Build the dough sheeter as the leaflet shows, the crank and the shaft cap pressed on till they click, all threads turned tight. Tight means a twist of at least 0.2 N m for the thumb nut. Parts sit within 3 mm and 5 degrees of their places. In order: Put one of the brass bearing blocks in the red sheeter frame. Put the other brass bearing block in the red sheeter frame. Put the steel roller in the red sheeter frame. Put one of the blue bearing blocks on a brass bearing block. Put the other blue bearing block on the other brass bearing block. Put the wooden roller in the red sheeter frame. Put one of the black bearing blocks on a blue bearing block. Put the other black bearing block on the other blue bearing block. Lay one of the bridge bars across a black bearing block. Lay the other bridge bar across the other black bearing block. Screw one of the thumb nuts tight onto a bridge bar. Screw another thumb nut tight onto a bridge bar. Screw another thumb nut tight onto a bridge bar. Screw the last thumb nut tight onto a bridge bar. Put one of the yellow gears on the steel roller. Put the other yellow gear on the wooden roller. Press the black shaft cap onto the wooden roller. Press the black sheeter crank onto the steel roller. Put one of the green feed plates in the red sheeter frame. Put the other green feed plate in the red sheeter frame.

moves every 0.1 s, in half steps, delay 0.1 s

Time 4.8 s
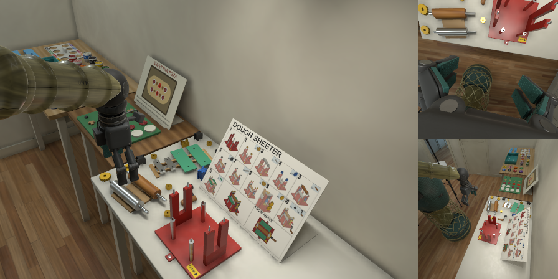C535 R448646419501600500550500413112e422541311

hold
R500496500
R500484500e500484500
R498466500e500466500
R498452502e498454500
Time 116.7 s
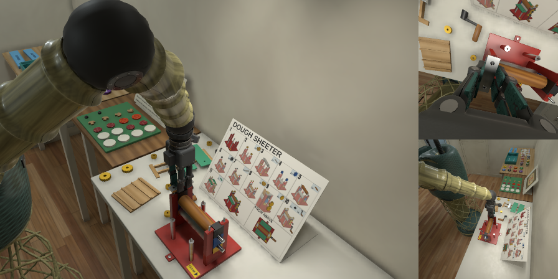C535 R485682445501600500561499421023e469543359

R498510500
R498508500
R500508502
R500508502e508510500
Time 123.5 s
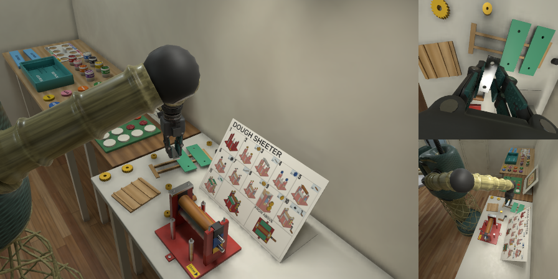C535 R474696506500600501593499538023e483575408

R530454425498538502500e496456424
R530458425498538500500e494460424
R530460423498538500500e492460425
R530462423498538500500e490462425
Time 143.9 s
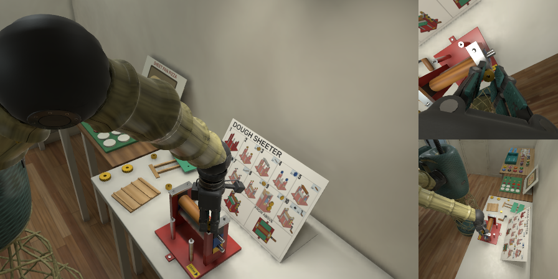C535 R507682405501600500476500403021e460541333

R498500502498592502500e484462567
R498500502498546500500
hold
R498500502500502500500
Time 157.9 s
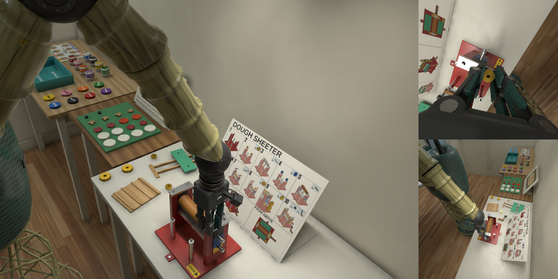C535 R507682405501600500430501428021e451524371

R498500502500420500500e517518435
R500500498500394500500
R500500498500388500500
R500500500500388500500e525538409
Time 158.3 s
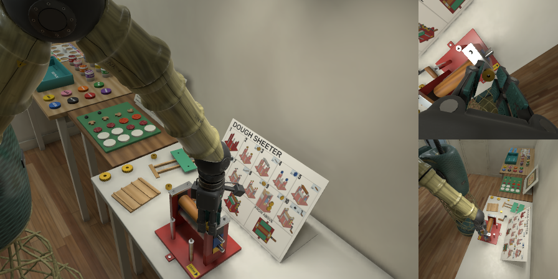C535 R507682405501600500492500400029e455529355

R500498504500388500500
R500498502500388500500e523548413
R500500500500388500500
R500500500500388500500e518554423
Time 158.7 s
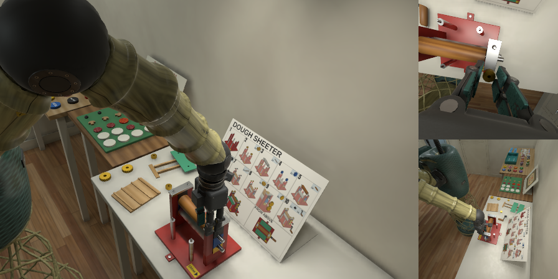C535 R507682406501600500561499420029e459536341

R500500500500388500500
R498500500500388500500e515552435
R498500502500386500500
R500500502500388500500e515550449
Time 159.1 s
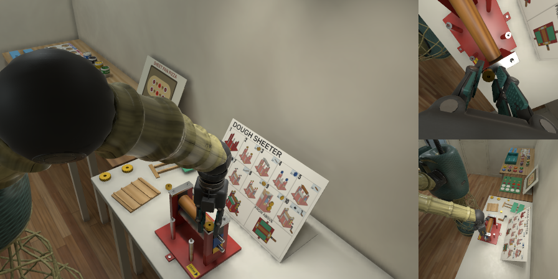C535 R507682405501600500600499492029e462547326

R500500502500388500500
R500500500500390500500e510546458
R498498500500392500500
R498500500500392500500e508540466
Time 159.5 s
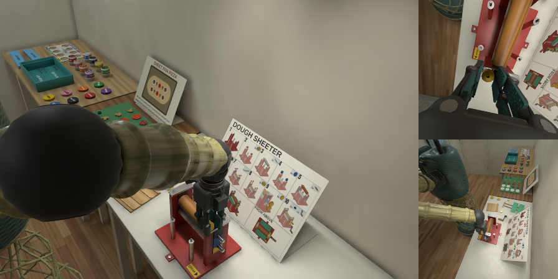C535 R507682405500600500574500567029e465557316

R500498502500392500500
R500500502500394500500e505536474
R500500502500394500500
R498500500500434500486
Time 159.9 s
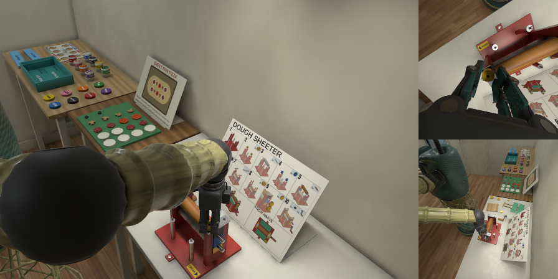C535 R507682405501600500503500600029e466565310

R498498502500516500500e500496500
R498500502500580500500
R498500502500604500500e495470520
R498500502500610500500
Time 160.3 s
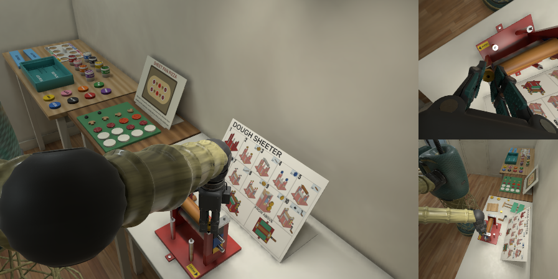C535 R507682405501600500521500598021e466565310

R498500502500610500500e493464528
R498500502500608500500
R498500502500606500500e492460534
R498500502500608500500
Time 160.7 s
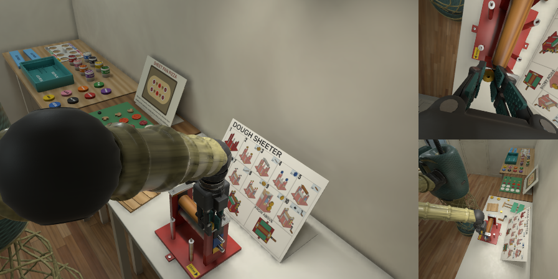C535 R507682405501600500590499544021e464555317

R498500502500612500500e490456544
R498500502500614500500
R498500502500612500500e487452555
R498500502498612502500
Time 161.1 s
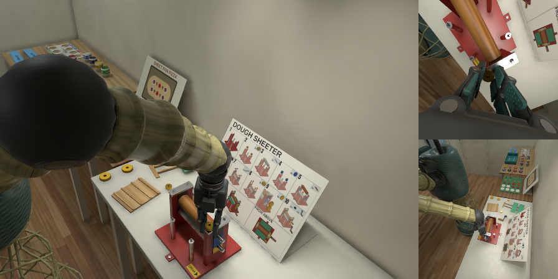C535 R507682405501600500596499473021e462548324

R498500502498612502500e484450569
R498502502500612500500
R498502502500612500500e482452581
R496502502498614500500
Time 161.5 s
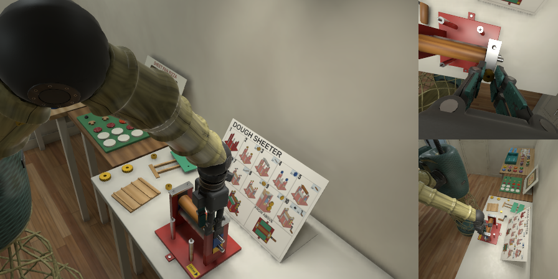C535 R507682405501600501545500411021e459538338

R496502502498612500500e479458591
R496502502498612500500
R496502502500612502500
R498502502498598502510e484478579
